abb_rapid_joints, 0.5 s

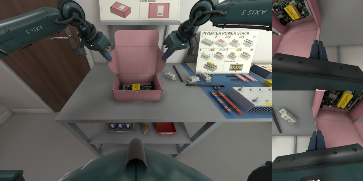R joints 129 38 -118 91 -68 57 19, 569 -148 997, 44 28 -85, -48 88 4, 2. L joints 106 40 -85 91 -87 76 22, 567 139 993, 42 -28 -86, 51 86 -3, 2. Torso joints 247. Base. Head 0 42. Camera 113 0 1181, 74 0 -67, 0 -100 0
T_ROB_R: MoveAbsJ [129.2,37.9,-118.4,91.2,-67.7,57.5,19.2], vmax, fine, tool0;
T_ROB_R: g_MoveTo 2.1;
T_ROB_L: MoveAbsJ [105.7,40.3,-84.9,90.5,-86.8,76.2,21.9], vmax, fine, tool0;
T_ROB_L: g_MoveTo 2.2;
Set_torso [246.7];
Set_base [0.0,0.0,0.0];
Set_head [-0.1,42.0];

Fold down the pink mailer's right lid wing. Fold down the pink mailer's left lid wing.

T_ROB_R: MoveAbsJ [138.5,25.1,-126.5,104.8,-89.8,59.0,80.6], vmax, fine, tool0;
T_ROB_R: g_MoveTo 0.4;
T_ROB_L: MoveAbsJ [112.4,31.3,-94.0,104.6,-108.1,85.4,78.4], vmax, fine, tool0;
T_ROB_L: g_MoveTo 0.0;
Set_torso [247.7];
Set_base [0.0,-0.1,0.0];
